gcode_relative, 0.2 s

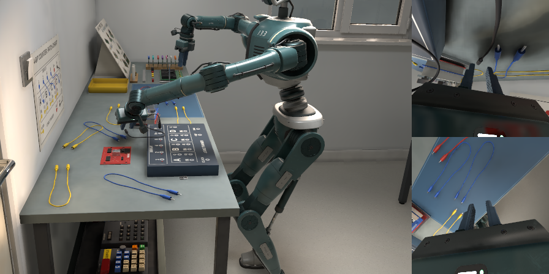R 384 -430 185, 13 -9 -99, -57 -82 0, 26. L 636 61 38, 22 -67 -70, 95 32 -1, 26. Base. Camera 552 1696 628, -13 -92 -36, -99 13 4

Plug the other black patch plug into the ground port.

T2 G91 G1 X0.2 Y-0.6 Z-0.6 A0.0 B0.0 C-0.2 S26.2
